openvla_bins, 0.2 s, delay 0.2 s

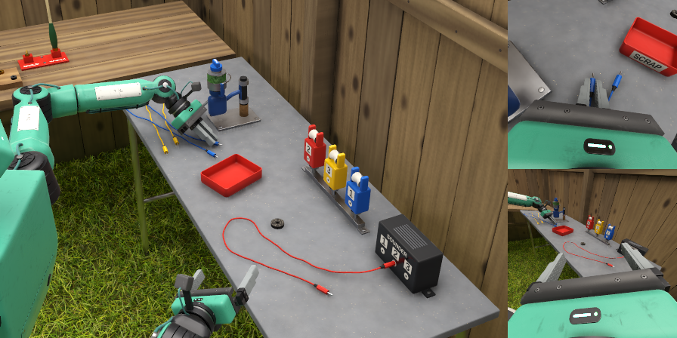R -54 203 1356, 34 -48 81, 88 -14 -46, 110. L -124 -87 2107, 70 71 11, -42 53 -74, 10. Base. Camera 1153, 0 -82 -57

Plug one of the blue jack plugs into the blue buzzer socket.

128 128 128 128 128 128 255 143 111 101 128 116 120 0 128 128 128
